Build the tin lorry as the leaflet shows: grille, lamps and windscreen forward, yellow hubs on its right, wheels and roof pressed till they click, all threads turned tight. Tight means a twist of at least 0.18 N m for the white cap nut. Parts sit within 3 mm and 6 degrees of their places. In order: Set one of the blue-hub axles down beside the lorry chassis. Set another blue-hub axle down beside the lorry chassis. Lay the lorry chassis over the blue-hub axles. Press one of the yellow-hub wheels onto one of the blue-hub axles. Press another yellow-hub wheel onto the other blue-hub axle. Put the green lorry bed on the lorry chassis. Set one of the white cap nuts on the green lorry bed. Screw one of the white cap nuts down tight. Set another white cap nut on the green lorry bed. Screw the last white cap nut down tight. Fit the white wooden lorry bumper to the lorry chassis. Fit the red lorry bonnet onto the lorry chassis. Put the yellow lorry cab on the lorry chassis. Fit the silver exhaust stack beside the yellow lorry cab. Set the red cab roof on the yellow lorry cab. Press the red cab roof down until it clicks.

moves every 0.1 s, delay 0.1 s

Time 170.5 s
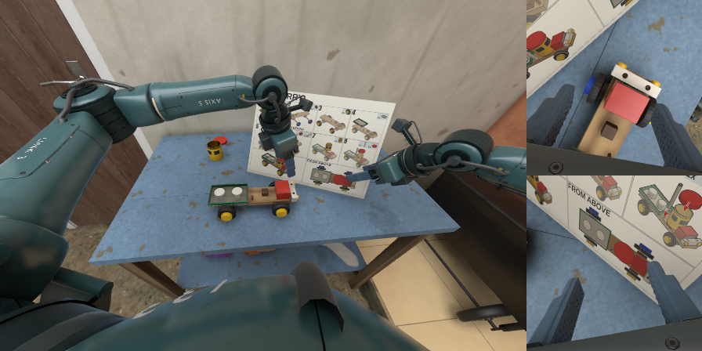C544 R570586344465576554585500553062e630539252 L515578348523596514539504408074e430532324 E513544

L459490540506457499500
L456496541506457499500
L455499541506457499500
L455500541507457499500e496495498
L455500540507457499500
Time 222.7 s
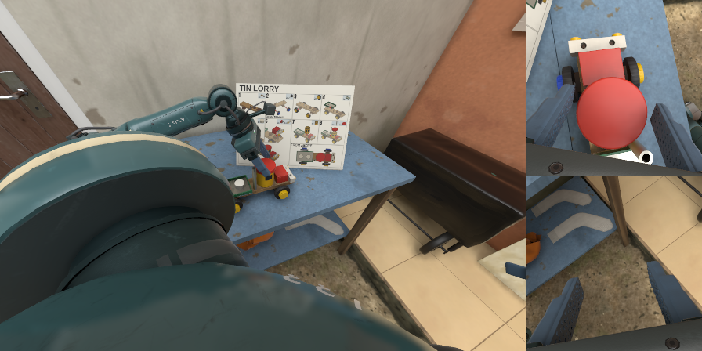C544 R625585279506576564600500491062e617539169 L505585352548588498497500400074e411557327 E550544

L499493499
hold
hold
L500501500500500500460
L500501500500500500460
L500500500500500500460
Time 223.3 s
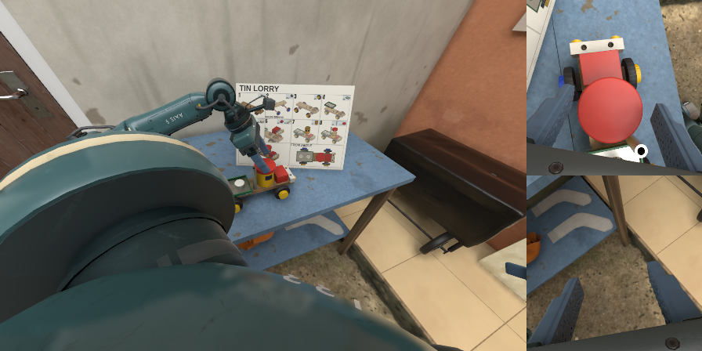C544 R625585279506576564600500491062e617539169 L505582352548588498497500400074e411557327 E550544

L500500500500500500460
L500500501500500500465
hold
L500500500
hold
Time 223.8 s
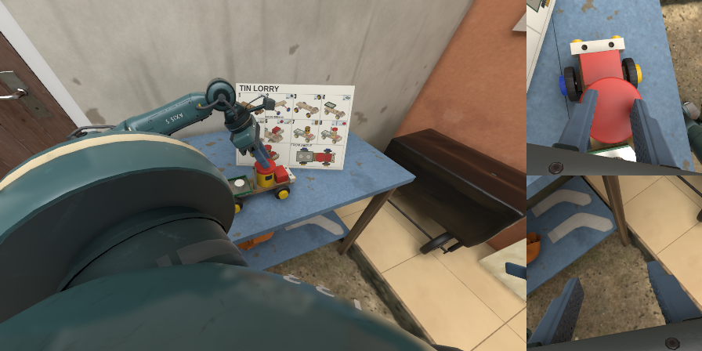C544 R625585279506576564600500491062e617539169 L505582352548588498497500400028e411556327 E550544

hold
hold
L500501500
L500503500
L500506500
L500507500
